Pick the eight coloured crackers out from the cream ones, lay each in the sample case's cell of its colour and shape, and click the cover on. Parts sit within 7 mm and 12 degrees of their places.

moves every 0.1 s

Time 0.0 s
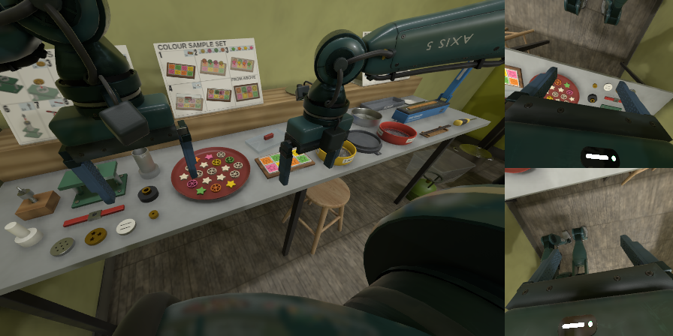C541 R527569324500600500589500545110e597500303 L460555300500600500410500456110e395516263 E474541

hold
B500499500
B501497499
B503494498
B504490498
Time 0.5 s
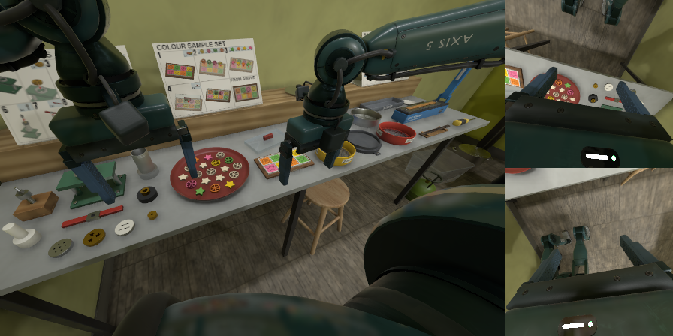C541 R527569324500600500589500545110e597500303 L460555300501600500410501456110e395516264 E474541

B506487497
B507484496
B508481495
B509478495
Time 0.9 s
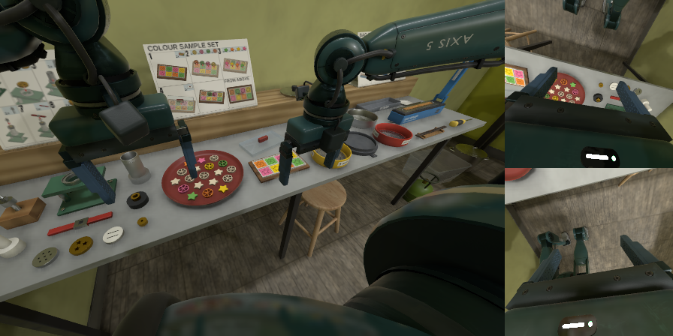C541 R527569324500600500589500545110e597500303 L460555300501600500410501456110e395516263 E474541

B510476494
B511473494
B512471493
B513468493
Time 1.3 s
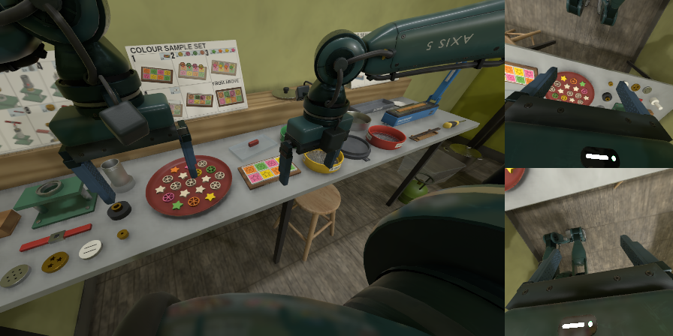C541 R527569324500600500589500545110e597500303 L460555300501600500410501456110e395516263 E474541

B514466492
B515464491
B515463491
B516462491
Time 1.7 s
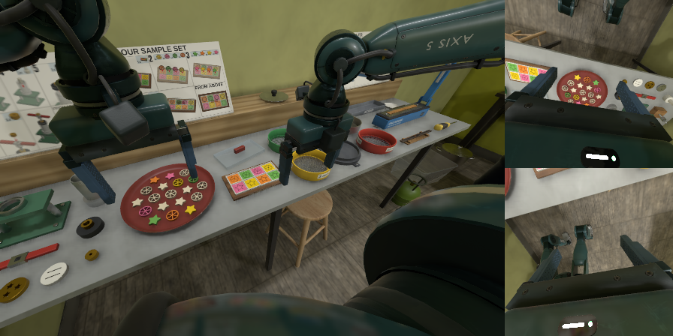C541 R527569324500600500589500545110e597500303 L460555300500600500410500456110e395516263 E474541

B516460491
B517459490
B517459490
B517459490
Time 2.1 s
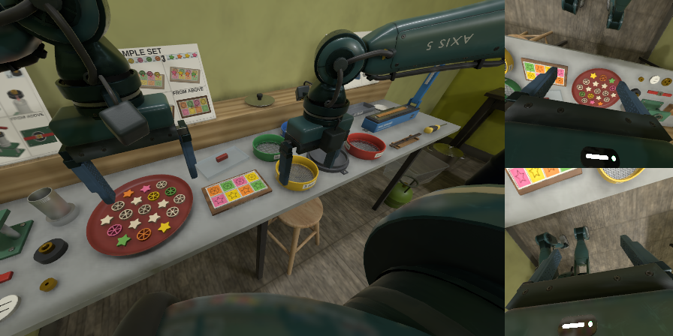C541 R527569324500600500589500545110e599500304 L460555300500600500410500456110e397516266 E474541

B517458490
B517458490
B517459490
B517460490
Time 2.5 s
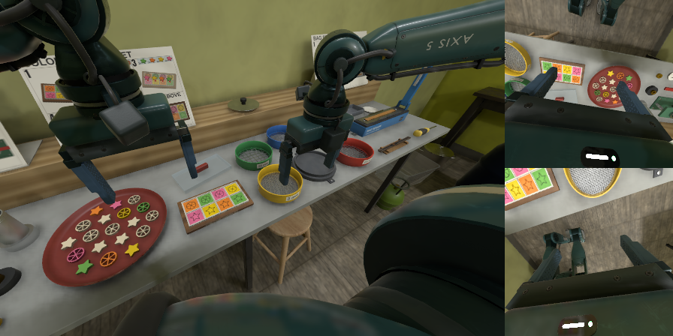C541 R527569324500600500589500545110e599500304 L460555300500600500410500456110e397516265 E474541

B516460490
B516461491
B515463491
B515465492
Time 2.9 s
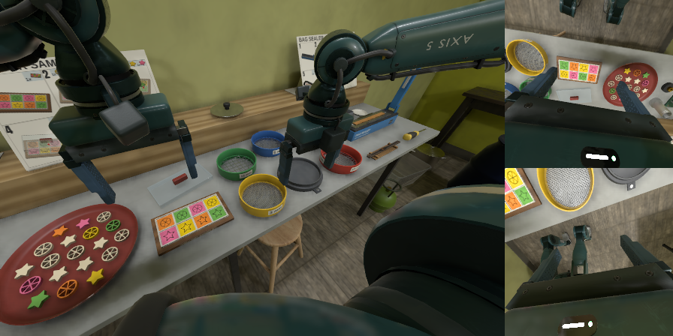C541 R527569324500600500589500545110e597500303 L460555300500600500410500456110e395516263 E474541

B514467492
B513468492
B512471493
B511473494
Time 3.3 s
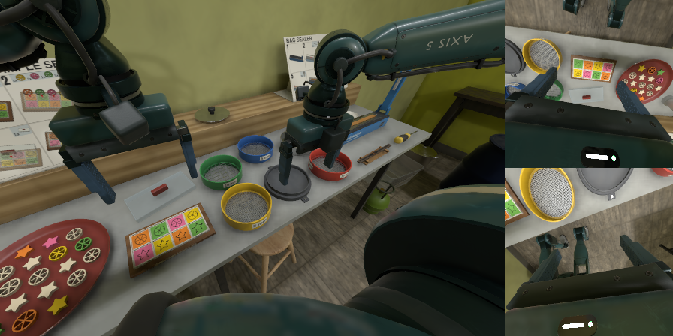C541 R527569324500600500589500545110e598500304 L460555300500600500410500456110e396516265 E474541

B510476494
B509478494
B508481495
B506484497
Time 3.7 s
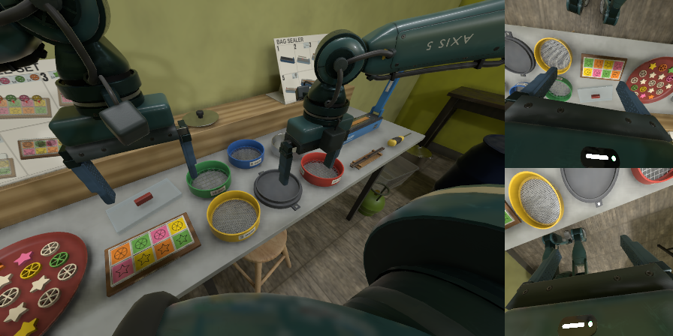C541 R527569324500600500589500545110e597500303 L460555300500600500410500456110e395516263 E474541

B505488497
B504491498
B503494498
hold
